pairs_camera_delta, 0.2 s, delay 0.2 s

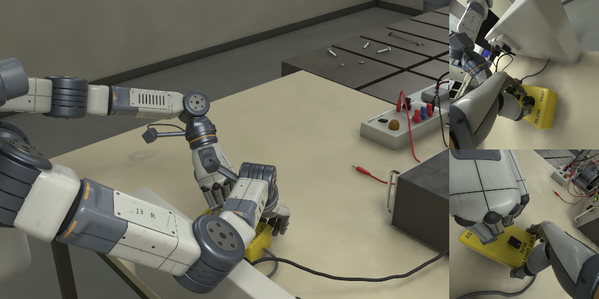R 56 177 1208, -21 85 49, 51 -33 79, 88, tips 15 -4 124, 20 99 125, 4 99 125, -13 98 122, -28 95 107. L -18 129 1231, 21 88 44, -22 -39 89, 12, tips 16 -28 125, 16 -64 125, 7 -45 63, -10 -43 56, -22 -42 51. Camera 1635, -2 -87 -48

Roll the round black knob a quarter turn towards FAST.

R: position x=-1 y=+0 z=+0 rotation rx=-0.1 ry=+0.0 rz=+0.1 grip=+7 thumb thumb_x=+0 thumb_y=-6 thumb_z=-1 index index_x=+0 index_y=+3 index_z=+0 middle middle_x=+0 middle_y=+6 middle_z=+0 ring ring_x=+0 ring_y=+6 ring_z=+0 little little_x=+0 little_y=+5 little_z=-2 | L: position x=+1 y=+0 z=-1 rotation rx=+0.1 ry=+0.0 rz=+0.0 grip=+7 thumb thumb_x=+0 thumb_y=+6 thumb_z=+0 index index_x=+0 index_y=-6 index_z=+0 middle middle_x=+0 middle_y=+0 middle_z=+0 ring ring_x=+0 ring_y=+0 ring_z=+0 little little_x=+0 little_y=+0 little_z=+0
